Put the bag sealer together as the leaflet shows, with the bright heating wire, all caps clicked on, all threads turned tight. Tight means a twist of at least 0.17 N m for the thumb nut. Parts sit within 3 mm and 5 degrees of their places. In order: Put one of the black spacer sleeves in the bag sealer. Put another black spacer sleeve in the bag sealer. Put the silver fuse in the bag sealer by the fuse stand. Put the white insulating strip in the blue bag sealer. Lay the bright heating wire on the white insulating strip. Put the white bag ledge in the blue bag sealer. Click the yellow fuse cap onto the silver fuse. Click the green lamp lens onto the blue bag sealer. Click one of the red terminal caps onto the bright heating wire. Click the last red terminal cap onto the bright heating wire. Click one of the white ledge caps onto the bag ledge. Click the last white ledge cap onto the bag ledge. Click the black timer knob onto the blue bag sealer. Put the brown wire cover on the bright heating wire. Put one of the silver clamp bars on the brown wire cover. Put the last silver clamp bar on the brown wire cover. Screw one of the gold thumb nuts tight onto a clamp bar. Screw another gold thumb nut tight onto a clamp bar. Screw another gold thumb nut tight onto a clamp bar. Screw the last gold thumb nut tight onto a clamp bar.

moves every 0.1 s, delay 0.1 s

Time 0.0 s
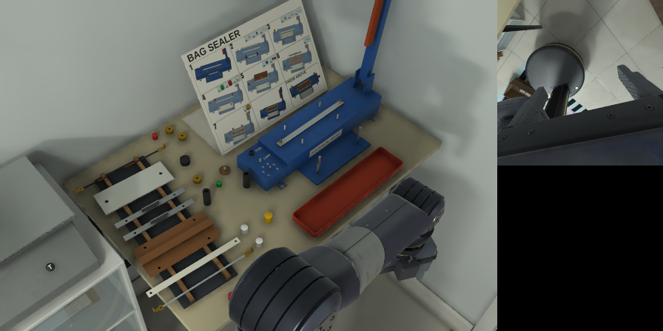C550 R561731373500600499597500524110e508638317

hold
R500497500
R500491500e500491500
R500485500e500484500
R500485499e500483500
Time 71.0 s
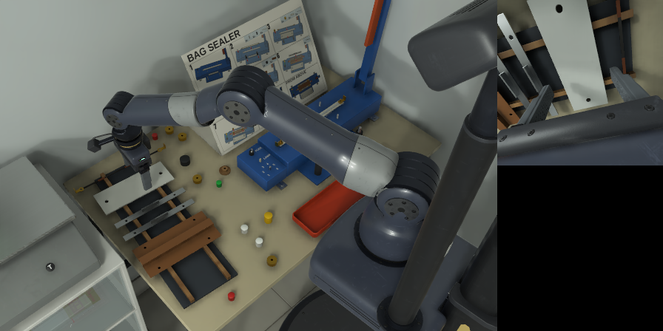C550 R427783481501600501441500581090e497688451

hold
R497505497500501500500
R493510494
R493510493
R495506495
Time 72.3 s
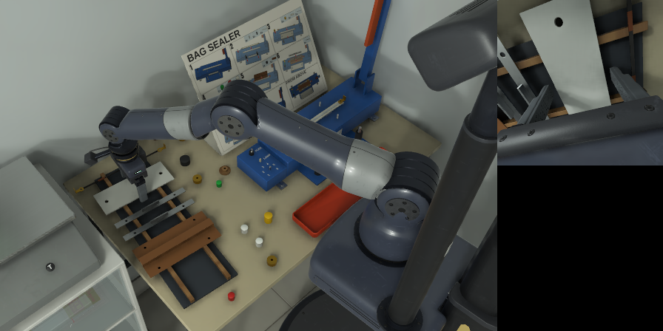C550 R423792478501600501442500582090e494696451

R501499500500501500460
R501499500500500500460
R501499500500499501460
R501499500500500501490
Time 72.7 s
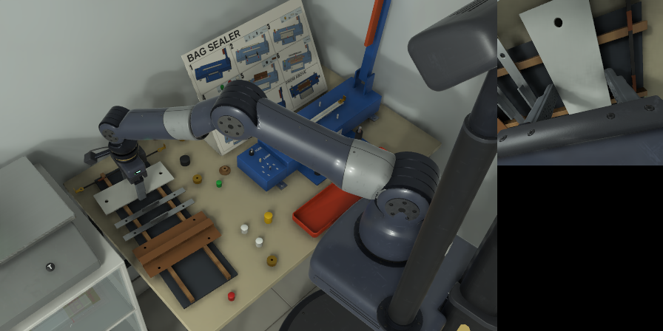C550 R423792478501600501443500582074e494696451

R501499500500500500490
R501499500500500500490
R501499500
hold
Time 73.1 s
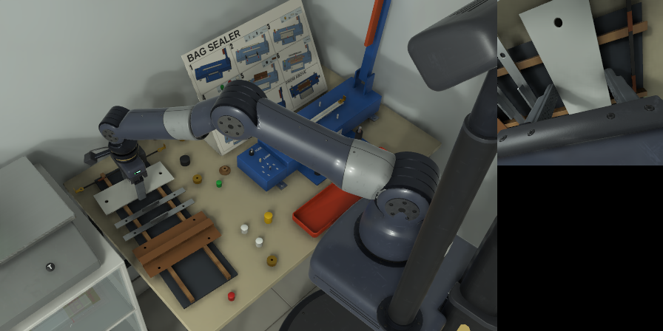C550 R423792478501600501443500582074e494696451

hold
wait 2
R502485500
R505471501
R517463504
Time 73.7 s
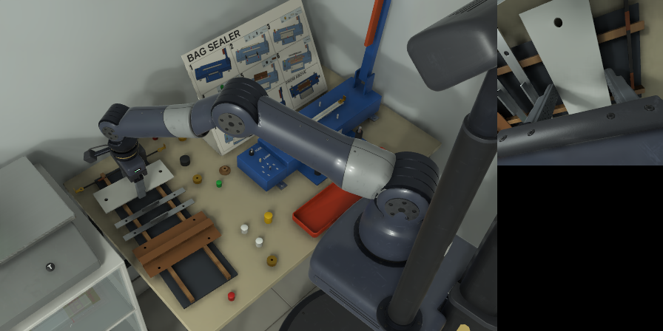C550 R424787479500600501443500582074e495692450

R531463506
R543472509500499500500
R551484510
R554491511500499499500
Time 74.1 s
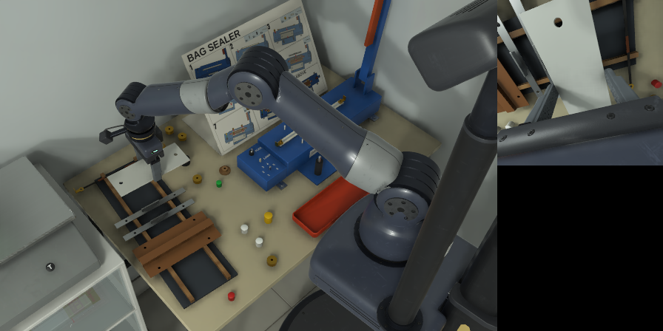C550 R441775482500600501442499581074e506671451

R555494511
R555496511500499500500
R555495511500498500500
R555494511
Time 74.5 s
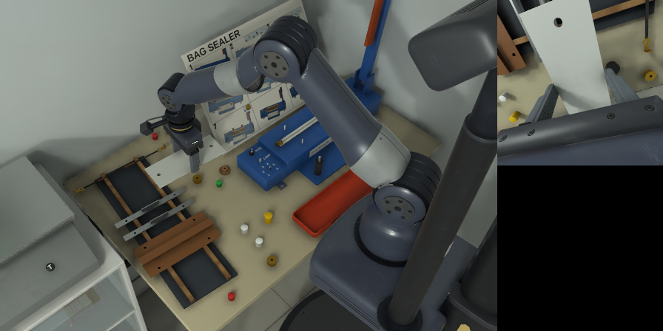C550 R464773486500600501440499580074e519658454

R554495511500499499500
R553496511500499499500
R554495511500499500500
R554495511500499500500
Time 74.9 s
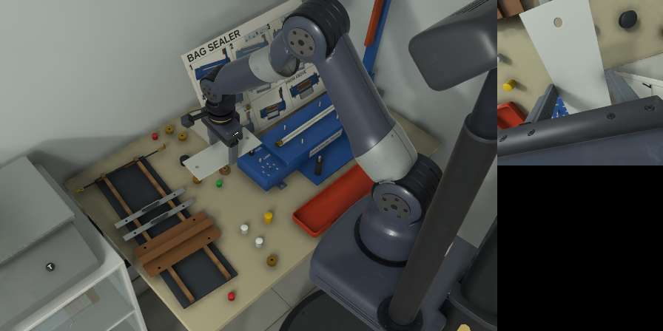C550 R487771491500600500439500579074e531649455

R555495511500498499500
R554496511
R554496511500499500500
R554495511500499500500
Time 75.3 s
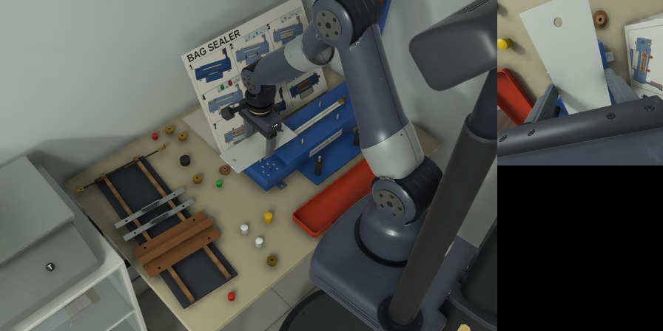C550 R511770496500600500437500578074e544643457

R554495511
R554496511500498499500
R553496511
R554496511
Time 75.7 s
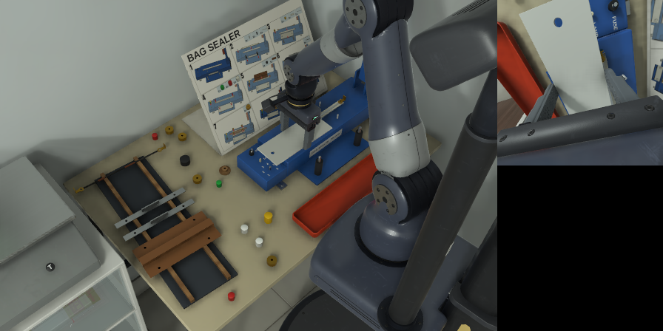C550 R535768500500600500435500576074e557640458

R554497511501499499500
R551503511
R547511510
R531518507
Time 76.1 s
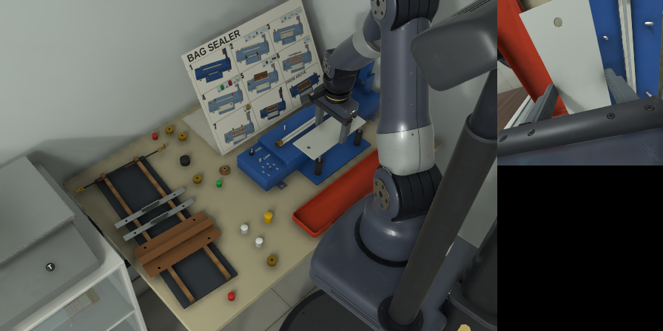C550 R557770504500600500435500576074e567639461

R514521503
R504514501
R500504500500500500500
hold
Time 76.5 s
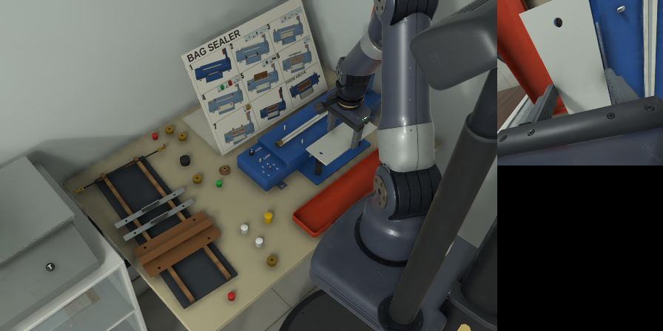C550 R561776505501600500434500576074e567642466

hold
hold
hold
R500500500
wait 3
R499503500
R499506500
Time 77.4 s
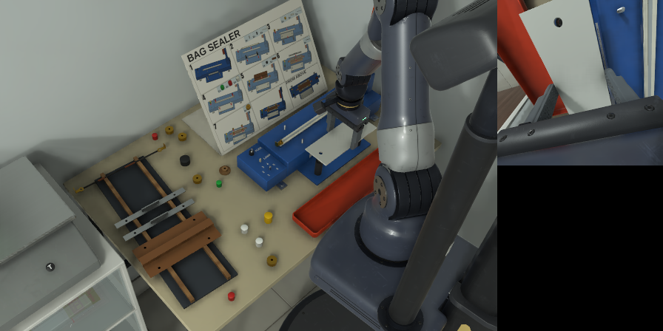C550 R560776505501600500434500576074e567642467

R500507500
R501507499
R500509499
R500510500
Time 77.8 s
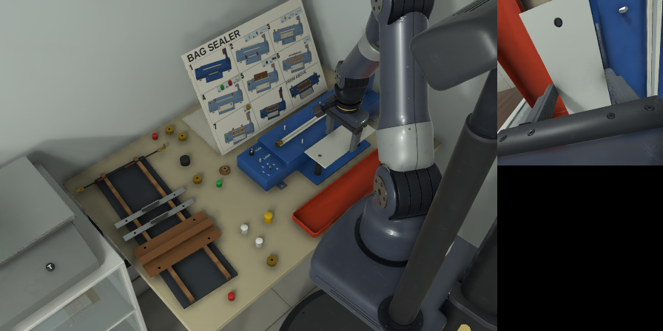C550 R560779505501600500434500576074e567644470

R500508500
R501504500
R501502499
hold
